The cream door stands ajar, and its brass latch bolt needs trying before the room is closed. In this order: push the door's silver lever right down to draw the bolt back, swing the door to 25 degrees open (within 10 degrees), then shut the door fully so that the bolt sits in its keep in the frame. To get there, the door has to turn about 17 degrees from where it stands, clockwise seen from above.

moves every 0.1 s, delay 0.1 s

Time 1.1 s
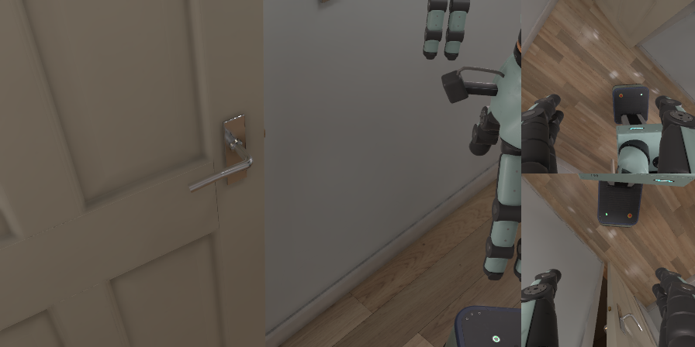C545 R565623461500600500492500400152t500408677i515590678m485590678e648558494 L563625365500600500508500600152t500592677i515409678m485409678e649559344

hold
L499501500501500500500t500496500i500504500m500504500
L497502501503499501500t500493500i500508500m500508500
L494505503507498502500t500490500i500510500m500510500
L490508505511497503500t500489500i500510500m500510500
L484512507515496503500t500490500i500510500m500510500
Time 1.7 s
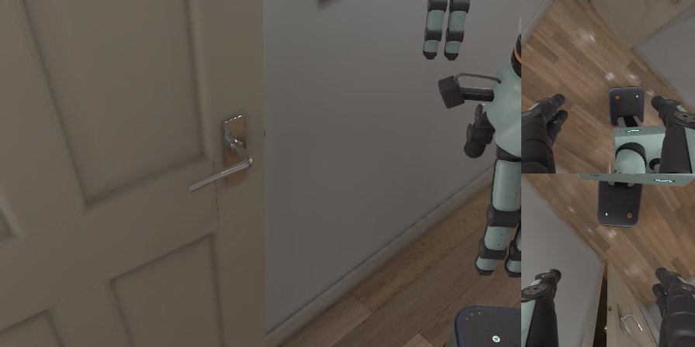C545 R565623461500600500492500400152t500408677i515590678m485590678e647558494 L561627366498600509506491599139t500582677i515420678m485420678e649559343

L479516510517495504500t500492500i500511500m500511500
L474521513518495505500t500494500i500511500m500511500
L469525515519495505500t500495500i500511500m500511500
L466528516519495505500t500494500i500511500m500511500
L464530516519495505500t500493500i500511500m500511500
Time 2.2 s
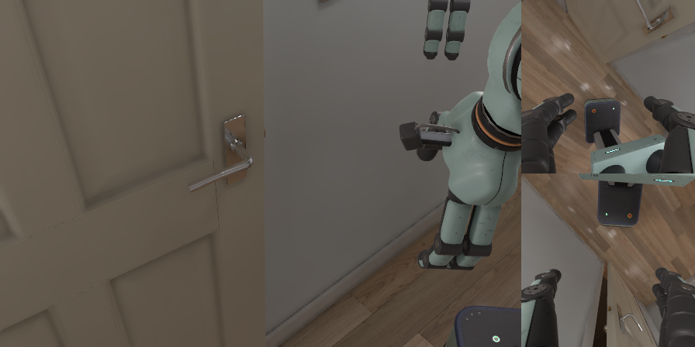C545 R565623461500600500492500400152t500408677i515590678m485590678e648558494 L546637373489592538499461592112t500571677i515436678m485436678e642562341

L463532516519495505500t500492500i500511500m500511500
L463532517519495505500t500492500i500511500m500511500
L463533518519495505500t500491500i500512500m500512500
L463533518519494506500t500491500i500512500m500512500
L463533517519494506500t500491500i500512500m500512500
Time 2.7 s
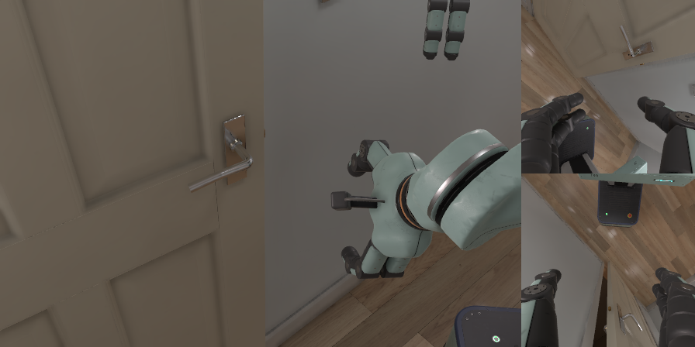C545 R565623461500600500492500400152t500408677i515590678m485590678e648558494 L527653383477574564496434575084t500559677i515453678m485453678e626571337

L463531518519494505500t500491500i500510500m500510500
L463531519519495505500t500491500i500505500m500505500
L464530520519495505500t500490500i500504500m500504500
L466529520520494506500t500490500
L467527520520494506500t500499499
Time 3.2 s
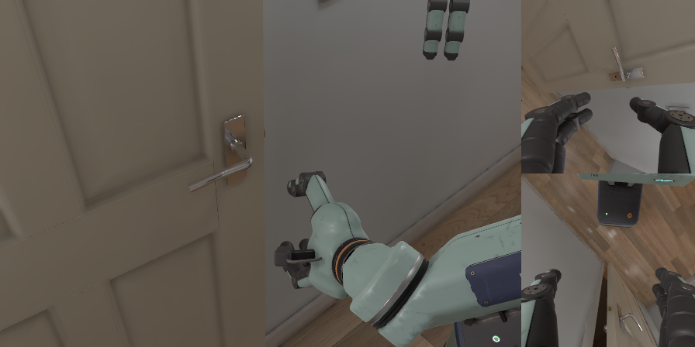C545 R565623461500600500492500400152t500408677i515590678m485590678e648558494 L508668392466547581498413549060t500545677i515462678m485462678e607589330

L469525520519494505500t500494499i500506499m500506499
L471522521519494505500t500498500i500500499m500500499
L474519521519494505500t500495500i500499500m500499500
L478516519519494505500i500500499m500500499
L481512518519495505500t500498500i500499500m500499500
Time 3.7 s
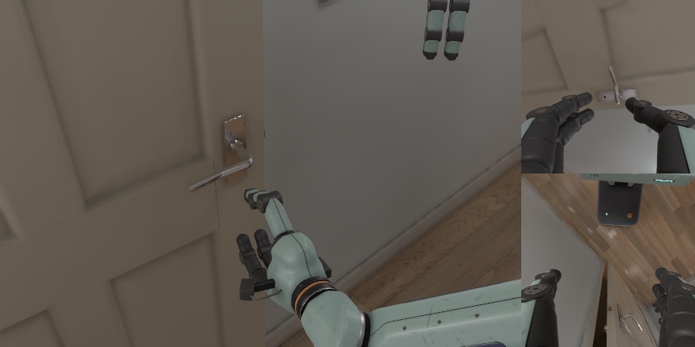C545 R565623461500600500492500400152t500408677i515590678m485590678e648558494 L493678402455516588502402519054t500540677i515464678m485464678e594614324

L485509517519495505500
L488507515518495505500t500499500
L491505512517495504500
L493503510514496503500
L495502508511496503500
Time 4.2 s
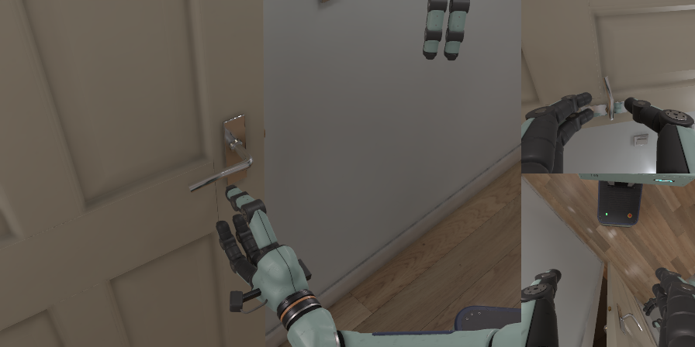C545 R565623461500600500492500400152t500408677i515590678m485590678e648558494 L487681409449486585510401490053t500539677i515464678m485464678e587636322

L497501506508497502500
L498501504506498501500
hold
hold
hold
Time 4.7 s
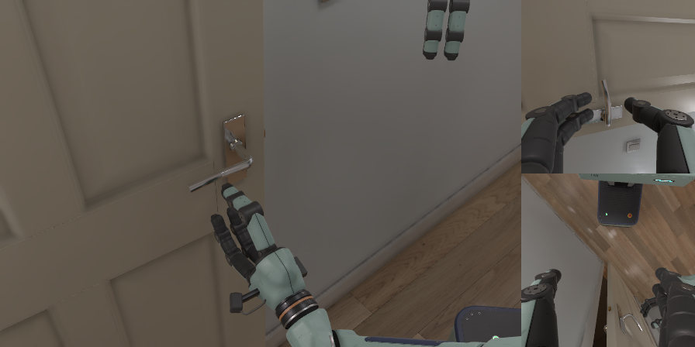C545 R565623461500600500492500400152t500408677i515590678m485590678e647558494 L485681411446478581512403481053t500539677i515464678m485464678e586643323

hold
L496499506t500498500i500501501m500501501
L492498513t500494500i500505501m500505501
L487497522t500491500i500508500m500508500
L484497527t500489500i500511500m500511500
L482497528500500500500t500489500i500512500m500512500
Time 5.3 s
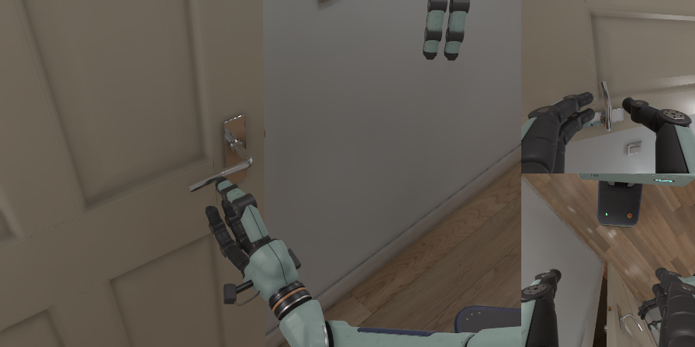C545 R565623461500600500492500400152t500408677i515590678m485590678e648558494 L481680417447478582512403481041t500532677i515469678m485469678e583644329

L483497526t500489500i500512500m500512500
L486497522t500494499i500504499m500504499
L489497517t500499500i500501500m500501500
L492498511t500498500i500502500m500502500
L495500506t500494499i500505499m500505499
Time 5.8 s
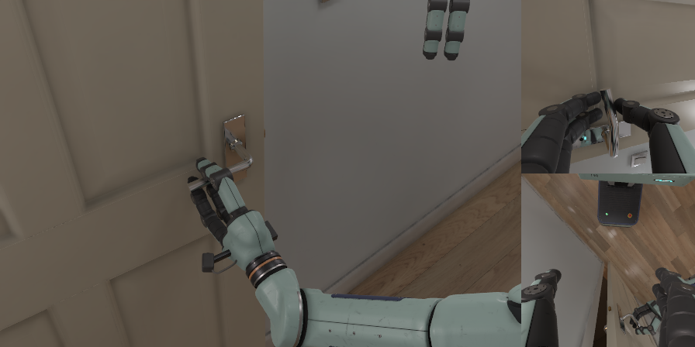C545 R565623461500600500492500400152t500408677i515590678m485590678e648558494 L474678428447477582512403481021t500522676i515479678m485479678e578647339

L498503504502500497500t500487495i500511496m500511496
L500507502504500494500t500499500i500501500m500501500
L502513501507500489500
L503518501509500485500t500506503i500496502m500496502
L505522502510500483500t500502501
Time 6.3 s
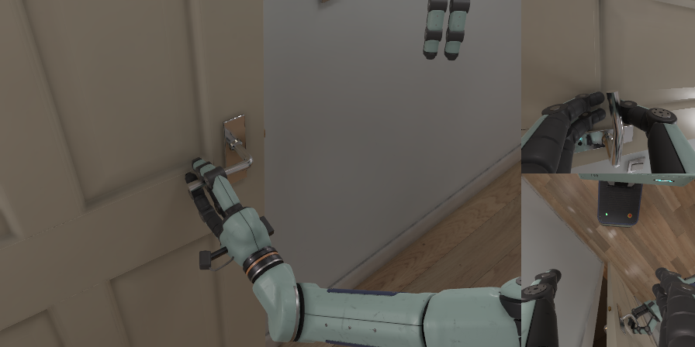C545 R565623461500600500492500400152t500408677i515590678m485590678e647558494 L473681429444477580502404474016t500521677i515483678m485483678e578649340

L506523504511500482500t500498500e502512494
L508523505511500482500e502511494
L510522506511500482500t500493498
L512521507511500482500t500491497
L513520508510500483500t500489497
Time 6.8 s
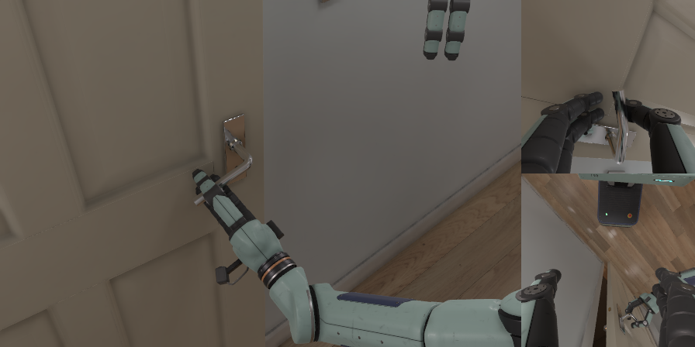C545 R565623461500600500492500400152t500408677i515590678m485590678e647558494 L476690431438480576474414455022t500527679i515482678m485482678e579653338

L512516507508500487500t500488496
L510512506505500492500t500487496
L507509505503500496500t500486496
Lt500485496
L505506503t500484495
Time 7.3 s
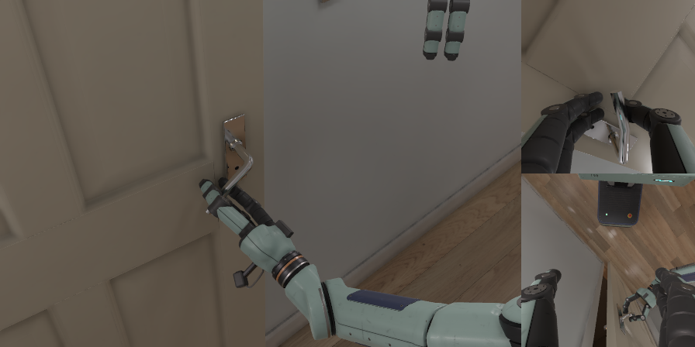C545 R565623461500600500492500400152t500408677i515590678m485590678e647558494 L478694433434482573460425446021t500526678i515482678m485482678e579653337

Lt500483495
Lt500483495
L506507502t500482494
L508507499500501500500
L512507493500502500500t500482494
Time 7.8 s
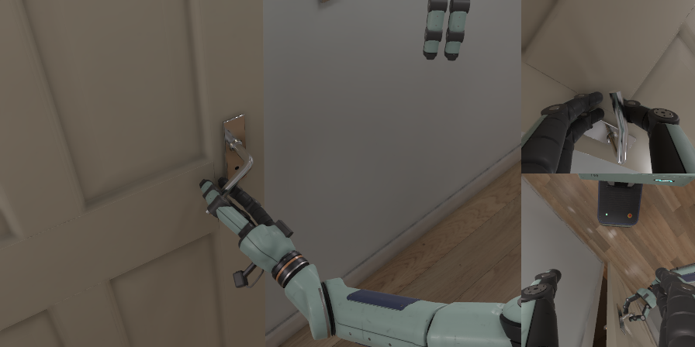C545 R565623461500600500492500400152t500408677i515590678m485590678e648558494 L479694432435483574460426447018t500523677i515482678m485482678e579652336

L516507485500504500500t500482494
L520507476500505500500t500482493
L523508467500506501500t500482493
L526508459500508501500t500481493
L528508453500509501500
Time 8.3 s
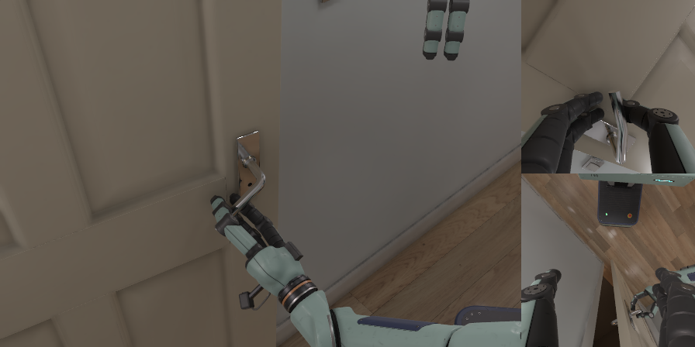C545 R565623461500600500492500400152t500408677i515590678m485590678e647558494 L486694418442483580455425451016t500521677i515482678m485482678e583648327

L527508450500510500500
L526508449500510500500t500481493
L523508453500509501500
L520508461501508501500t500480493
L516508472501506501500
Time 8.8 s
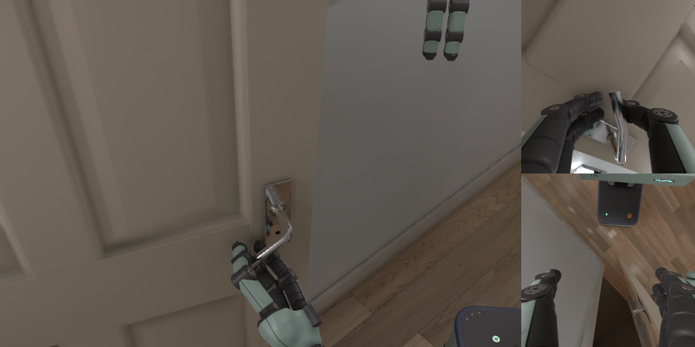C545 R565623461500600500492500400152t500408677i515590678m485590678e647558494 L495694393456483588447425459016t500521677i515482678m485482678e590645316

L513508483500504501500
L511508492t500479492
hold
hold
hold
L508508507501499500500
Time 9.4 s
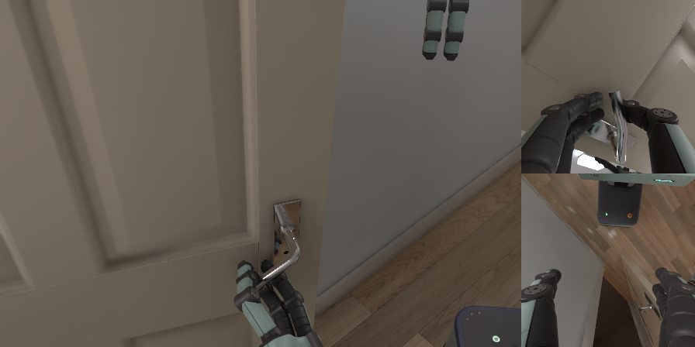C545 R565623461500600500492500400152t500408677i515590678m485590678e648558494 L496694388459483590446425462016t500521677i515482678m485482678e590646315

L507508513501498500500t500478491
L504508524500496500500
L501508535500493501500
L497508547500491501500t500479492
L493508555500490500500
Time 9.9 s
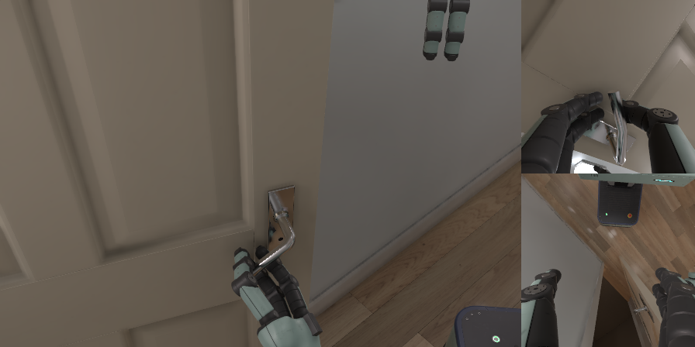C545 R565623461500600500492500400152t500408677i515590678m485590678e647558494 L493693398453482586449425457014t500519676i515482678m485482678e588646319

L490508559500490500500
L487509561500489500500t500481493
R500500500 L485509559500489500500
L483509558499489499500t500483493
L482509555499489499500t500484494
